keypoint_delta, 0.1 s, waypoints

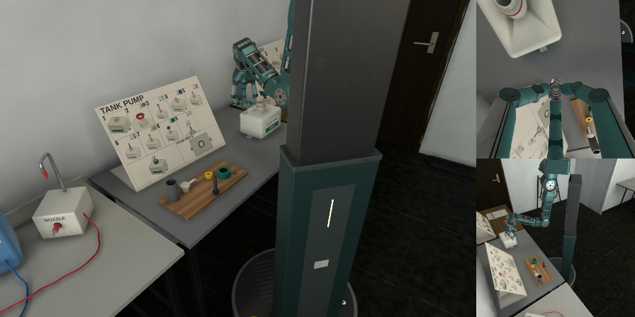R 10 498 1183, 0 100 -1, 2 -1 -100, 17, tips 0 -18 152, 15 9 152, -14 8 152. Base. Camera 692, -2 54 84, 100 3 0

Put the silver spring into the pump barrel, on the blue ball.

R549493583500499488499500518t500505498i494495497m504497498 B499500500
